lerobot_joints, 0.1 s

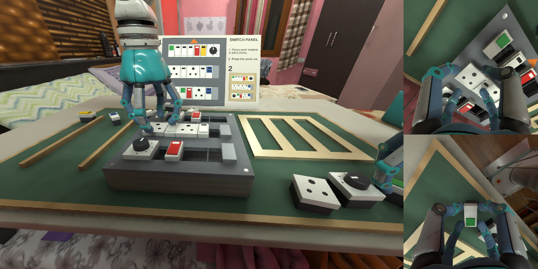R joints 77 65 -83 125 82 -75 -23, 374 -230 39, 2 0 -100, -18 98 0, 39, tips 0 -26 123, 26 0 123, 0 26 123, -26 0 124. L joints 102 57 -102 116 -82 64 84, 410 183 85, 1 -1 -100, 99 17 1, 54, tips 0 33 123, 33 0 123, 0 -34 123, -33 0 123. Torso joints 391. Camera 165 22 208, 84 21 -50, 24 -97 0
{"right_j1.pos": 77.4, "right_j2.pos": 64.8, "right_j3.pos": -83.4, "right_j4.pos": 124.8, "right_j5.pos": 82.0, "right_j6.pos": -75.0, "right_j7.pos": -23.5, "right_grip.pos": 31, "right_thumb_x.pos": 0.0, "right_thumb_y.pos": -25.8, "right_thumb_z.pos": 123.5, "right_index_x.pos": 26.3, "right_index_y.pos": 0.0, "right_index_z.pos": 123.5, "right_middle_x.pos": 0.0, "right_middle_y.pos": 26.3, "right_middle_z.pos": 123.4, "right_ring_x.pos": -26.2, "right_ring_y.pos": 0.0, "right_ring_z.pos": 123.6, "left_j1.pos": 101.8, "left_j2.pos": 56.8, "left_j3.pos": -101.8, "left_j4.pos": 115.6, "left_j5.pos": -81.9, "left_j6.pos": 64.2, "left_j7.pos": 84.5, "left_grip.pos": 43, "left_thumb_x.pos": 0.0, "left_thumb_y.pos": 33.2, "left_thumb_z.pos": 123.2, "left_index_x.pos": 33.5, "left_index_y.pos": 0.0, "left_index_z.pos": 123.1, "left_middle_x.pos": 0.0, "left_middle_y.pos": -33.9, "left_middle_z.pos": 123.2, "left_ring_x.pos": -33.1, "left_ring_y.pos": 0.0, "left_ring_z.pos": 122.8, "t1.pos": 391.4}

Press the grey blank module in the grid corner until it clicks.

{"right_j1.pos": 77.3, "right_j2.pos": 64.8, "right_j3.pos": -83.5, "right_j4.pos": 124.7, "right_j5.pos": 81.9, "right_j6.pos": -74.9, "right_j7.pos": -23.5, "right_grip.pos": 15, "right_thumb_x.pos": 0.0, "right_thumb_y.pos": -19.8, "right_thumb_z.pos": 123.5, "right_index_x.pos": 20.3, "right_index_y.pos": 0.0, "right_index_z.pos": 123.5, "right_middle_x.pos": 0.0, "right_middle_y.pos": 20.3, "right_middle_z.pos": 123.4, "right_ring_x.pos": -20.2, "right_ring_y.pos": 0.0, "right_ring_z.pos": 123.6, "left_j1.pos": 103.0, "left_j2.pos": 57.2, "left_j3.pos": -101.0, "left_j4.pos": 115.5, "left_j5.pos": -80.1, "left_j6.pos": 65.9, "left_j7.pos": 83.9, "left_grip.pos": 27, "left_thumb_x.pos": 0.0, "left_thumb_y.pos": 21.2, "left_thumb_z.pos": 123.2, "left_index_x.pos": 21.5, "left_index_y.pos": 0.0, "left_index_z.pos": 123.1, "left_middle_x.pos": 0.0, "left_middle_y.pos": -22.0, "left_middle_z.pos": 123.2, "left_ring_x.pos": -22.1, "left_ring_y.pos": 0.0, "left_ring_z.pos": 122.8, "t1.pos": 391.5}
